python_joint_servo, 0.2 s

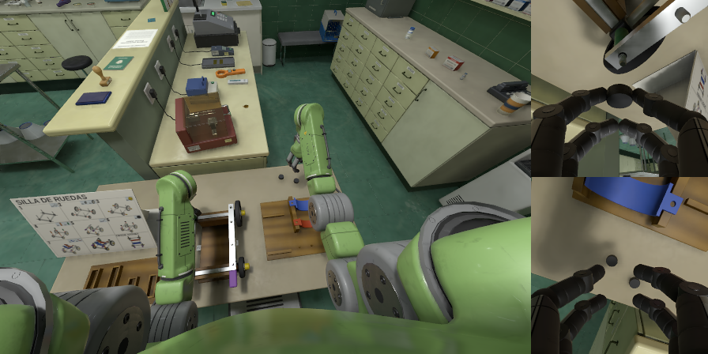R joints 2 5 63 43 118 147 6, 556 -226 171, -2 -4 -100, -37 93 -2, 29, tips 19 -23 147, 18 23 146, -18 22 146, -18 -23 147. L joints -3 -48 78 85 119 117 94, 444 274 176, 32 36 -88, -72 70 2, 23, tips 18 19 146, 18 -20 146, -18 -8 143, -18 7 143. Torso joints 785. Base. Head -8 56. Camera 103 -10 791, 55 -8 -83, -14 -99 0
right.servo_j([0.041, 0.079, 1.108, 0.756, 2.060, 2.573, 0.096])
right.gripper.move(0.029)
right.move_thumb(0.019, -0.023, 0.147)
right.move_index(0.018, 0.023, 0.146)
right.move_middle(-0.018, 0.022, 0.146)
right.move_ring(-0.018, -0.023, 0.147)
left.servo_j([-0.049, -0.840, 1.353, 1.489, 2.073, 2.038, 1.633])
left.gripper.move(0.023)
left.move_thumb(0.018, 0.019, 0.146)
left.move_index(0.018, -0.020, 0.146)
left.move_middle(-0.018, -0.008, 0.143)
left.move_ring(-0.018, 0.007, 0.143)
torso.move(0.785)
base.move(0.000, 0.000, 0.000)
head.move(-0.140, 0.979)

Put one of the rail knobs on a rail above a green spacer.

right.servo_j([0.040, 0.083, 1.105, 0.755, 2.061, 2.571, 0.098])
left.servo_j([-0.082, -0.916, 1.355, 1.564, 2.086, 2.048, 1.643])
left.gripper.move(0.008)
left.move_thumb(0.018, 0.011, 0.143)
left.move_index(0.018, -0.008, 0.143)
head.move(-0.138, 0.979)
